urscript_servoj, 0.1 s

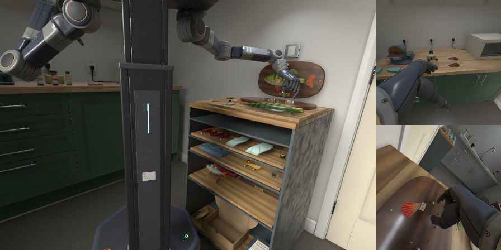R joints 60 79 85 44 -113 -69 62, 53 -785 928, -2 6 -100, -93 -36 0, 24, tips 15 20 124, 15 74 125, 6 44 68, -10 41 59, -22 41 54. L joints 81 54 -34 135 61 -98 62, 400 318 1161, 51 -39 -77, -77 -61 -21, 96, tips 15 12 123, 21 -106 124, 4 -106 125, -13 -107 122, -28 -104 102. Torso joints 590. Base. Camera -756 44 1010, 92 -29 -26, -28 -96 4
servoj([1.0406, 1.3875, 1.4830, 0.7673, -1.9770, -1.2047, 1.0821]) # right
rq_move(192) # right
set_thumb([0.015, 0.020, 0.124]) # right
set_index([0.015, 0.074, 0.125]) # right
set_middle([0.006, 0.044, 0.068]) # right
set_ring([-0.010, 0.041, 0.059]) # right
set_little([-0.022, 0.041, 0.054]) # right
servoj([1.4210, 0.9400, -0.5854, 2.3563, 1.0714, -1.7119, 1.0825]) # left
rq_move(0) # left
set_thumb([0.015, 0.012, 0.123]) # left
set_index([0.021, -0.106, 0.124]) # left
set_middle([0.004, -0.106, 0.125]) # left
set_ring([-0.013, -0.107, 0.122]) # left
set_little([-0.028, -0.104, 0.102]) # left
set_torso([0.590])
set_base([0.000, 0.000, 0.0000])

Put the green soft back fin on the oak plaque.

servoj([1.0216, 1.3920, 1.5087, 0.8656, -2.0378, -1.2996, 1.0634]) # right
rq_move(187) # right
set_thumb([0.015, 0.019, 0.124]) # right
set_middle([0.006, 0.044, 0.073]) # right
set_ring([-0.010, 0.039, 0.063]) # right
set_little([-0.022, 0.040, 0.057]) # right
set_base([0.000, 0.000, 0.0002])
